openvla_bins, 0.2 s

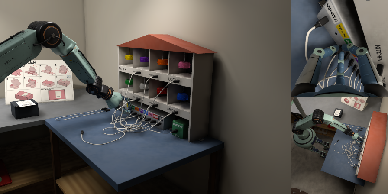R -98 73 1401, 61 53 59, 77 -24 -59, 10, tips 0 -10 147, 13 8 147, -9 11 146. Base. Camera 454, 1 -97 -24

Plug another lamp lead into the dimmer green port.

129 128 129 127 128 129 0 128 128 128 128 128 128 128 128 128 128 128 128
